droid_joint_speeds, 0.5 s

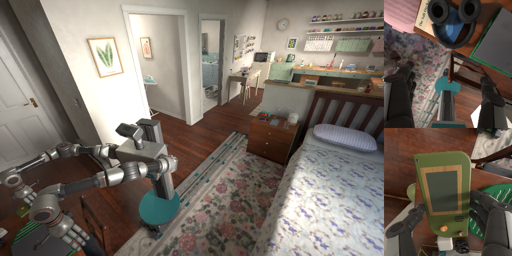R joints 122 65 -123 60 -76 93 84, 565 -596 235, 1 2 -100, 4 100 2, 87, tips 0 -55 145, 23 50 147, 0 50 147, -23 50 147. L joints 126 -8 -122 38 139 -99 129, 679 48 409, 0 0 -100, 0 -100 0, 126, tips 0 76 145, 23 -74 147, 0 -74 147, -23 -74 147. Torso joints 445. Base. Camera 821 737 1195, -80 -30 -52, -32 94 -5

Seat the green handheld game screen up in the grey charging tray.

[0.25, 0.06, 0.19, 0.43, -0.05, 0.35, -0.86, 0.42, 0.000, 0.000, 0.000, 0.000, 0.000, 0.000, 0.000, 0.000, 0.000, 0.000, 0.000, 0.000, 0.00, 0.00, 0.00, 0.00, 0.00, 0.00, 0.00, 0.00, 0.000, 0.000, 0.000, 0.000, 0.000, 0.000, 0.000, 0.000, 0.000, 0.000, 0.000, 0.000, 0.000, 0.000, 0.000, 0.000]
